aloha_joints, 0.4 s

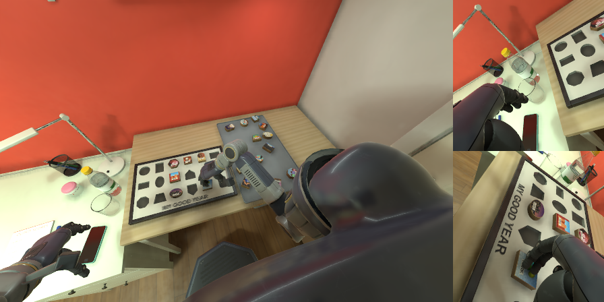R joints 71 16 -77 105 40 -87 -47, 391 -142 45, -4 -9 -100, 47 88 -10, 45, tips 15 15 125, 23 75 124, 6 75 124, -10 40 66, -22 39 60. L joints 106 62 -99 141 46 -74 33, 328 274 186, 0 -1 -100, -100 0 0, 96, tips 15 12 123, 21 -106 124, 4 -106 125, -13 -107 122, -28 -104 102. Torso joints 638. Base. Head -31 52. Camera 94 -36 673, 53 -31 -79, -51 -86 0
[1.858, 1.086, -1.725, 2.461, 0.796, -1.299, 0.579, 1.00, 0.015, 0.012, 0.123, 0.021, -0.106, 0.124, 0.004, -0.106, 0.125, -0.013, -0.107, 0.122, -0.028, -0.104, 0.102, 1.234, 0.279, -1.344, 1.841, 0.698, -1.522, -0.829, 0.47, 0.015, 0.015, 0.125, 0.023, 0.075, 0.124, 0.006, 0.075, 0.124, -0.010, 0.040, 0.066, -0.022, 0.039, 0.060, 0.638, 0.000, 0.000, 0.000, -0.534, 0.906]

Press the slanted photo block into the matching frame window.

[1.857, 1.090, -1.716, 2.464, 0.805, -1.303, 0.580, 1.00, 0.015, 0.012, 0.123, 0.021, -0.106, 0.124, 0.004, -0.106, 0.125, -0.013, -0.107, 0.122, -0.028, -0.104, 0.102, 1.172, 0.339, -1.304, 1.870, 0.725, -1.582, -0.773, 0.76, 0.015, 0.007, 0.125, 0.024, 0.096, 0.125, 0.007, 0.096, 0.125, -0.010, 0.040, 0.066, -0.021, 0.039, 0.060, 0.637, 0.000, 0.000, 0.000, -0.533, 0.906]
